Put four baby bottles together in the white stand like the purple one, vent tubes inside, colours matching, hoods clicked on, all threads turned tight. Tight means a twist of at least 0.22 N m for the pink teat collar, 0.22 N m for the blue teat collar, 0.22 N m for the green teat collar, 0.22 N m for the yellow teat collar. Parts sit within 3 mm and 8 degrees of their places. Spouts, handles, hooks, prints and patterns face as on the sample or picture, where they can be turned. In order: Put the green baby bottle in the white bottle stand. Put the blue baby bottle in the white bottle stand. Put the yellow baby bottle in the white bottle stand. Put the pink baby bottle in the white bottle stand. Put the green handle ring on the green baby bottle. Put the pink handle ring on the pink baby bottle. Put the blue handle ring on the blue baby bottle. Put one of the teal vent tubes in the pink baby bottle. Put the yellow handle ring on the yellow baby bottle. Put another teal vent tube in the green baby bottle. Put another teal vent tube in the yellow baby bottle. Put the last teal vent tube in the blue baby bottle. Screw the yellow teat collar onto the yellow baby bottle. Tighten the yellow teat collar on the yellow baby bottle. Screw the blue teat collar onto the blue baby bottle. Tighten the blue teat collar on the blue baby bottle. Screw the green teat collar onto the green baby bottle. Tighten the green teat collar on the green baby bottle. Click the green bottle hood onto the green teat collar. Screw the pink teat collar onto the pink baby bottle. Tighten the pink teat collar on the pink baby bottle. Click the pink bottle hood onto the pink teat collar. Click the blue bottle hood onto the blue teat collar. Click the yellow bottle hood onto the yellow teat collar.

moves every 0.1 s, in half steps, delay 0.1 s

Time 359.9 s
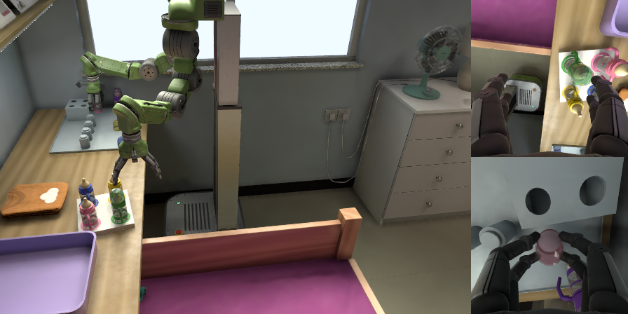C532 R319720721500600500497500600027t519479646i518522645m482522646r482477646e396666719 L421690522500600500404500474126t518574647i518426647m482426647r482574647e442654591

R492416501
R482404501
R458404499
R434414499
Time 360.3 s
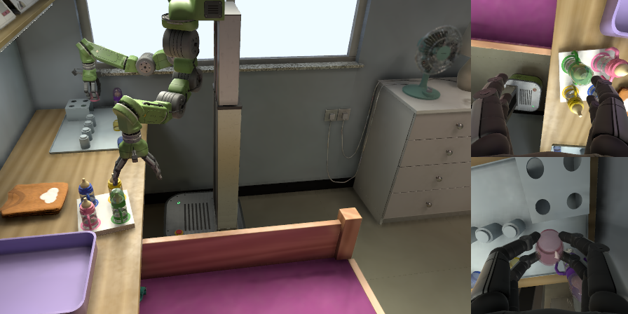C532 R317705722499600500497500600027t519479646i518522645m482522646r482477646e393659719 L421690522500600500404500474126t518574647i518426647m482426647r482574647e442654591

R416430500
R410448501
R418468502500498500500
R434488501
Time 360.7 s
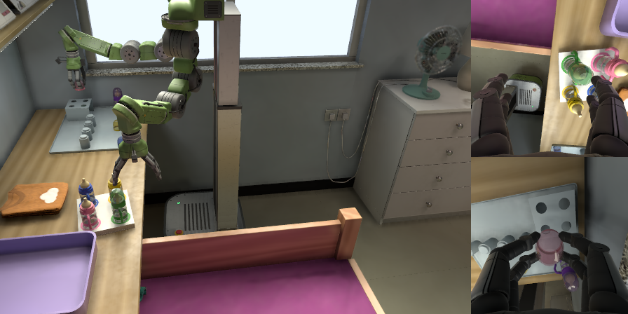C532 R298689721500600500497500600027t519479646i518522645m482522646r482477646e375644719 L420690522500600500404500474126t518574647i518426647m482426647r482574647e442654591

R458504501
R478510500
R492508501
hold
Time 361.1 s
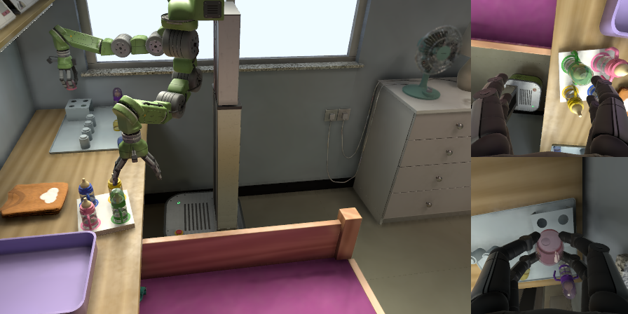C532 R289689721501600500496500600027t519479646i518522645m482522646r482477646e366636719 L421690522500600500404500474126t518574647i518426647m482426647r482574647e442654591

hold
R502500500500500502500
hold
hold
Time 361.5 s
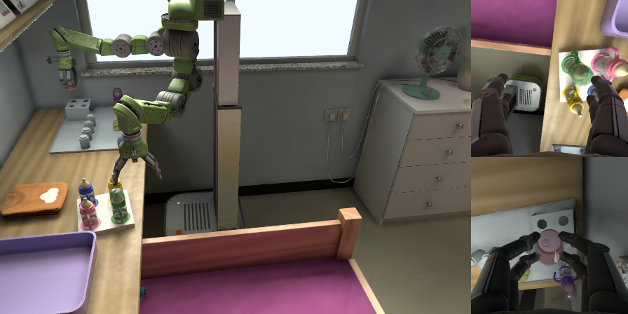C532 R289690721500600500496500600027t519479646i518522645m482522646r482477646e366636719 L421690522500600500404500474126t518574647i518426647m482426647r482574647e442654591

hold
B499503505
B498508514
R504498500 B497513525
B496519535
